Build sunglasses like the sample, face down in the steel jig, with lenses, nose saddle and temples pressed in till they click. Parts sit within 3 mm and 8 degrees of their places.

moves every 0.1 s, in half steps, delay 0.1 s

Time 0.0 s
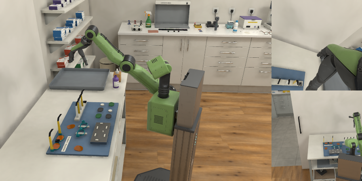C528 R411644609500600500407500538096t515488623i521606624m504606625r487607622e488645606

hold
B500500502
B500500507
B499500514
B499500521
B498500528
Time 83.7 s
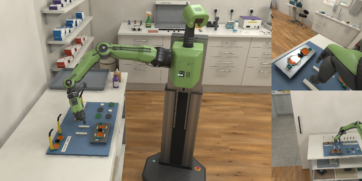C528 R426708547526596503520498402025t515519625i515575625m506543574r490540566e452625608

R457494523499506504500t500509500i500492500
R459494522500508506500t500503500i500494500
R459492522500508506500t500504500i500496500
R460490526500508506500t500502499i500497499
R461492528499506504500t500507498i500493498m500501499r500500499
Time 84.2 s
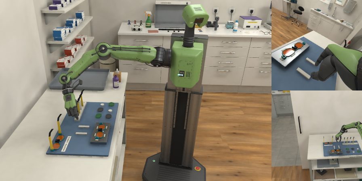C528 R414706553521598501513498401011t515527625i515564626m506543574r490540566e452626610

R460492526500506506500t500500499i500499500m500501500r500500501
R462490526500508506500t500503500i500497500r500500499
R465490529500508506500t501505499i501494499m500500498r500500498
R469492534499508504500t501510498i502490497m500500497r500500497
R475496538501508502500t499498501i499504501m500500501r500500501
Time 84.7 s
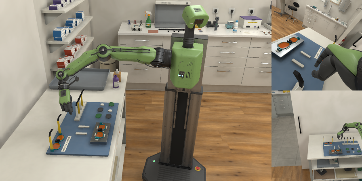C528 R404704561517599499507498400002t516534623i516557624m506544572r490540564e451629612

R479502543502508499500t499495502
R486506545503508497500m500500502
R490506546503506495500m500500501
R493506547503506495500
R497508547503506495500
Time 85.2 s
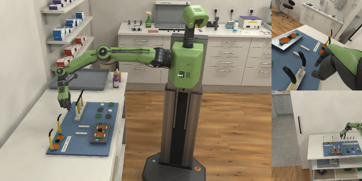C528 R399704573519598499500499400008t515530625i515562626m506544574r490540566e451633616

R503510547501506491500
R511512545501504489500
R516512541502502489500
R520510533502500489500
R515506520501500491500
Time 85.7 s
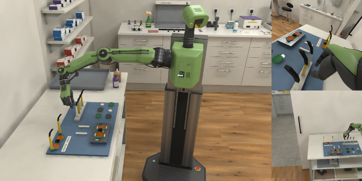C528 R402707585528596499496500400008t515530625i515563626m506544574r490540566e452637621

hold
hold
hold
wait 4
R511502501499500496500
R519506500499500492500
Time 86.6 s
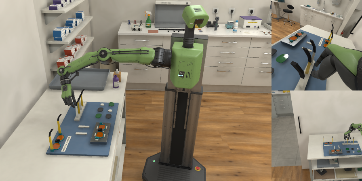C528 R403708587531595500496501400008t515530625i515563626m506544574r490540566e452638622

R522506501499500492500
R519506500499500492500
R517506501497500492500
R513506500498498494500
hold
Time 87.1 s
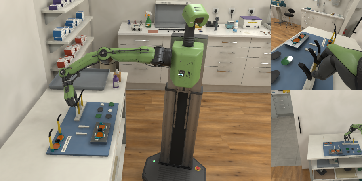C528 R408710587538593498496500400008t515530625i515563626m506544574r490540566e452638624

hold
Rt500506500i501495500
Rt500507500i501494500
R500500500i501494500
Rt500506500i500494500
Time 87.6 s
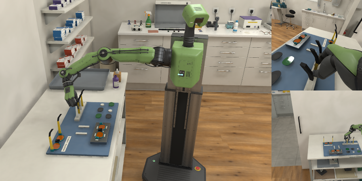C528 R409710587538592499497500400002t515534625i516559626m506544574r490540566e452638624

Rt500505500i500494500
Rt500503499
Rt500506497i501493497m500500499
Rt501512495i502488495m500500497r500500497
Rt502516494i503486494
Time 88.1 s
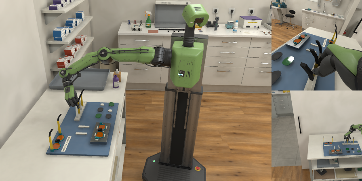C528 R409710587538592499497500400000t515537625i516555626m506544574r490540566e452638624

Rm500500497r500500497
Rm500500497r500500497
Rm500500497
Ri501486494m500500497r500500497
hold
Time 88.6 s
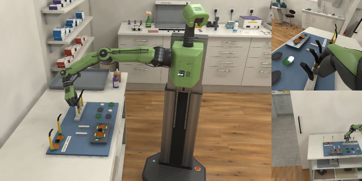C528 R409710587538592499497500400000t515539624i518554626m506544569r490541561e452638624

R500492500m500500497r500501497
R500480500e499486498
R502468499e499470498
R502456499t503514495m500500497r500501498e500458500
R502448499e499454498
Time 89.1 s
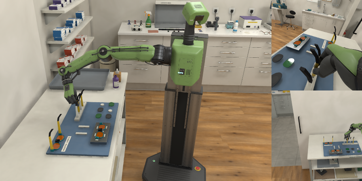C528 R409705587539592499498499400000t515539624i516554625m506544566r490542558e452635624

R502442499e499454496
R502446499e499454498
R503452501e500456500
R503454501e500456500
R503456501e500456500
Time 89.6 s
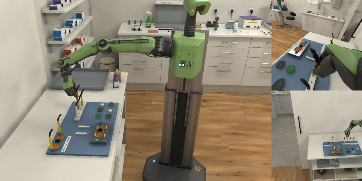C528 R409691587539592499498499400000t515539624i516554625m506544563r490542556e452622623

R504456501e500456500
R504452501500502500500e500456500
R502452499e500456500
R502454499e500456500
R503458501e500456500
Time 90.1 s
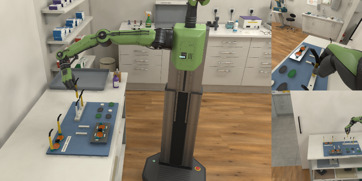C528 R409678587540592498497499400000t515539624i516554625m506544563r490542556e452609623

R503466501e501458502
R502478499e501470502
hold
hold
hold
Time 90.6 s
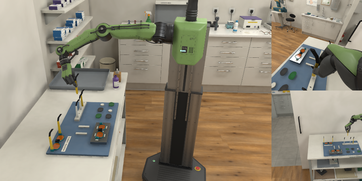C528 R409672587539592498497499400000t515539624i516554625m506544563r490542556e452601624

hold
hold
R513512494501500497500
R525528485503500495500
R539544478502500493500
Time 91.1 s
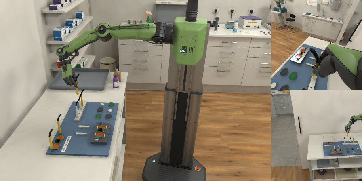C528 R411674586540591499497500400000t515539624i516554625m506544563r490542556e452601624

R551554470501502491500
R559556455500504494500
R558550442499504498500
R560544433498504501500
R561540431497506503500
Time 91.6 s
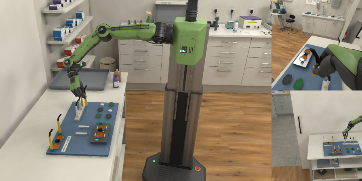C528 R425688574545589499495501400000t515539624i516554625m506544563r490542556e452602625

R565536429497508505500
R567532435498510507500
R567528443498510507500
R562522453498510507500
R549518471500508506500
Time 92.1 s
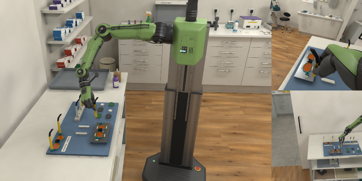C528 R443697557540592494487499401000t515539624i516554625m506544563r490542556e452601624

R537514483499506504500
R519508494499504503500
R506502498
hold
hold
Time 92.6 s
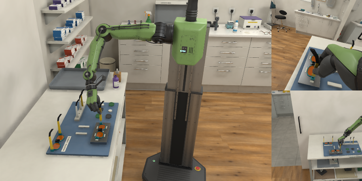C528 R449699553537593492483498401000t515539624i516554625m506544563r490542556e452602625

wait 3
R498500501502502499500
hold
R500498500500500500500
hold
hold
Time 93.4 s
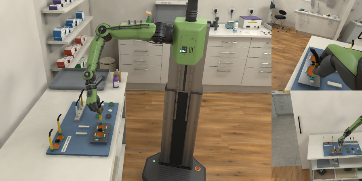C528 R449699554537592492482499402000t515539624i516554625m506544563r490542556e452602625

R500502500
R500510500e500510500
R502522499e500522500
R500528500e499528498
R499522498e499522498
hold
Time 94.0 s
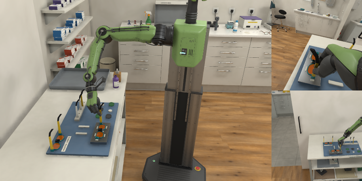C528 R449703554537593492482499402000t515539624i516554625m506544563r490542556e452606625

R502500499
hold
hold
hold
Rt504518493i503482492m500501500r500501500
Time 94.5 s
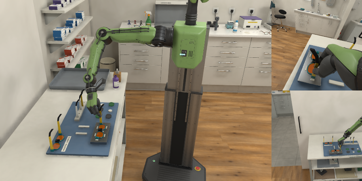C528 R449704553537593492482499402000t515539624i516554625m506544563r490542556e452607625

R500502500501500502500t505530485i506471484r500500501
R501506502499500504500t506538478i506463475
R503508503499500504500t505538478i502462474r499500500
R503510503500502506500i506462475
R501516504500502506500t509537479m500500499r500501499
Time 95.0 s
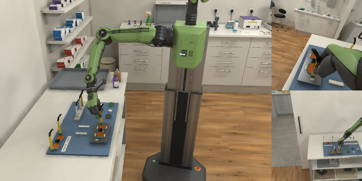C528 R449705554535593492482498402000t514540623i517554625m506545563r490542557e452607626

R500516506498502507500
R498518507t507537478
hold
hold
R497512503503500497500
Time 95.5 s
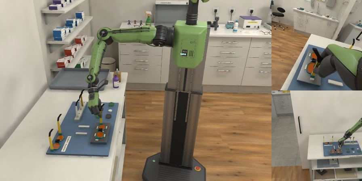C528 R450706554531595490482496402000t514541623i517554625m506545563r490543556e453608627

R496504501504500494500
R496500499504500492500
R496498499502500493500
hold
hold
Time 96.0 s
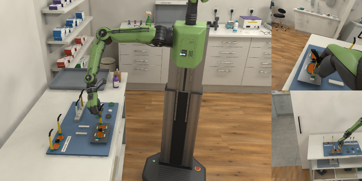C528 R449705554536593492482499402000t513540623i517554625m506545563r490543556e452607626

hold
Rt503520491i503479490
Rt501500500i500499500
Rt500499500i500501500
Rt500498500i499503500
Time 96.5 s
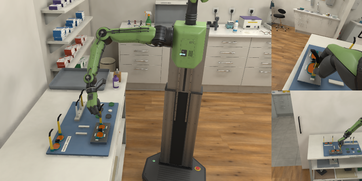C528 R449705554536593492482499402000t513539624i517555626m506545563r490543556e452607625

Rt500497499i499503499
Rt501493500i499507500m500500502r500499502
Rt502493501i499507500m500497504r500498506
Ri499505500m500500505r500497507
Rt501498501m500498505r500498507
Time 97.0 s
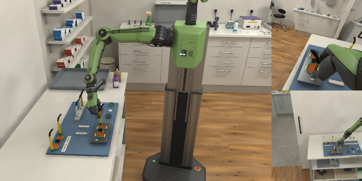C528 R449705554536593492482499402006t514531624i516562625m506543565r490542560e452607625

Rm500500506
R496498499m500500505r500500503
R489496499m500501505
R481492500m500500502
R473490501m500500502
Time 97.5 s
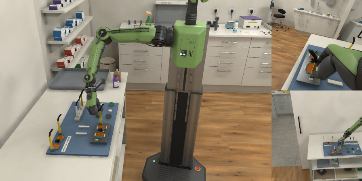C528 R447704554536593492482499402008t515530625i516563625m506543573r490540566e452607625

R475492500
R487496500
R497498499501500502500
hold
hold
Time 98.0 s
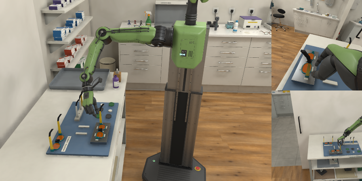C528 R443703554535593492482499402008t515530625i516563625m506543574r490540566e452606624

R487496511499494498500
R472488524498490494500
R456478538499486492500
R448468552499482492500
R443458562497480492500
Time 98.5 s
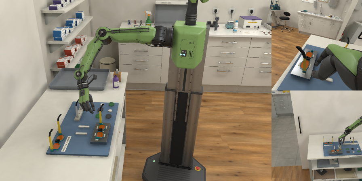C528 R436699560540592495490499400008t515530625i516563625m506543574r490540566e452606624

R441450569498482494500
R440446573499484496500
R443448574500486500500
R441458575500492506500
R437472576503498514500
